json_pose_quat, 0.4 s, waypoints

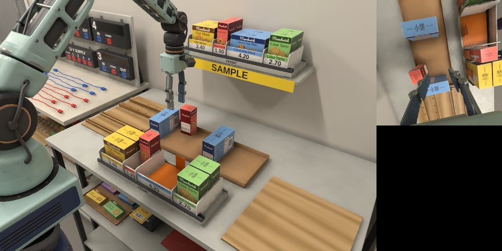R 605 53 196, -1 0 -100, -100 -8 1, 59. Base. Camera -111 -559 665, 67 52 -52, 61 -79 -1
{"arm": {"position": [0.605, 0.053, 0.196], "rotation": [0.005, 0.733, -0.680, -0.004], "gripper": 0.059}, "base": [0.000, 0.000, 0.000]}

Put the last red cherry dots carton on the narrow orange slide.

{"arm": {"position": [0.679, 0.061, 0.187], "rotation": [-0.001, 0.740, -0.672, -0.003]}}
